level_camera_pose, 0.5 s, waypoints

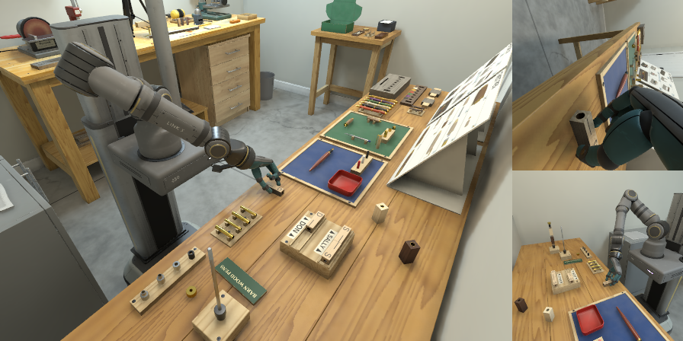R 43 533 637, 46 81 -37, 62 0 78, 17, tips 13 19 104, 13 60 105, 6 37 62. Base. Camera 552, -1 60 80, 100 1 0
R511633409546581463562500578017t500500500i500500500m500500500 B500500500

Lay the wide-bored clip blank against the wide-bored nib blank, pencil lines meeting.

R511633409546581463562500578010t500504500i500495500
